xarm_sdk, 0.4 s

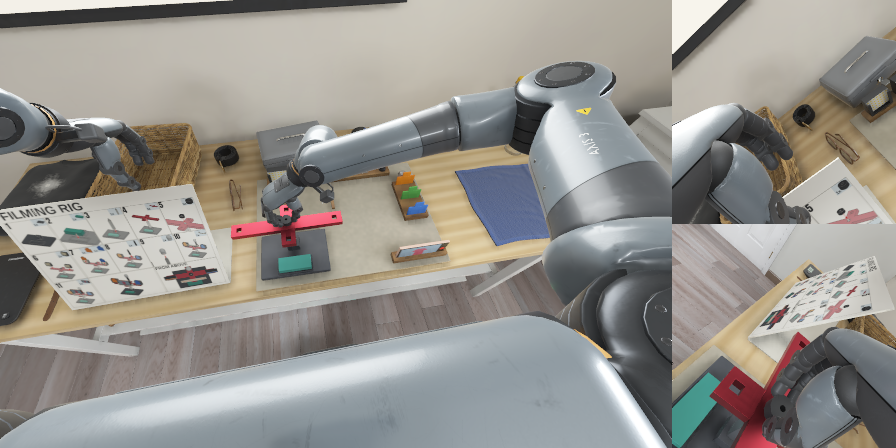R 476 56 174, 0 -1 -100, -5 100 -1, 19, tips 17 26 124, 25 62 124, 6 62 124, -14 43 56. L 509 300 359, 0 0 -100, -100 1 0, 49, tips 17 -14 123, 27 -80 125, 6 -80 125, -13 -40 67. Base. Head -10 58. Camera 117 -12 703, 52 -9 -85, -17 -98 0
right.set_servo_cartesian([475.5, 55.5, 173.8, -179.5, -0.1, -177.3])
right.set_gripper_position(170)
right.move_thumb(17.0, 26.3, 124.0)
right.move_index(24.9, 62.0, 124.2)
right.move_middle(5.6, 62.0, 124.3)
right.move_ring(-13.5, 42.6, 56.3)
left.set_servo_cartesian([508.8, 299.6, 359.0, -180.0, -0.1, -90.5])
left.set_gripper_position(438)
left.move_thumb(16.6, -13.8, 123.4)
left.move_index(26.5, -79.7, 124.8)
left.move_middle(5.6, -79.9, 124.7)
left.move_ring(-13.1, -40.3, 67.2)
base.move(0.0, 0.0, 0.0)
head.move(-10.0, 58.3)

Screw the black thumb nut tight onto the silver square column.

right.set_servo_cartesian([475.8, 56.0, 172.7, -179.8, -0.3, -187.9])
right.set_gripper_position(36)
right.move_thumb(17.9, 38.3, 121.0)
right.move_index(24.9, 60.0, 123.1)
right.move_middle(5.6, 52.1, 120.3)
right.move_ring(-13.4, 42.4, 56.5)
left.set_servo_cartesian([509.6, 299.9, 358.9, -180.0, 0.0, -90.4])
left.set_gripper_position(439)
left.move_thumb(16.7, -14.3, 123.4)
left.move_index(26.5, -80.2, 124.8)
left.move_middle(5.6, -80.3, 124.7)
left.move_ring(-13.1, -40.3, 67.4)
head.move(-10.1, 58.1)
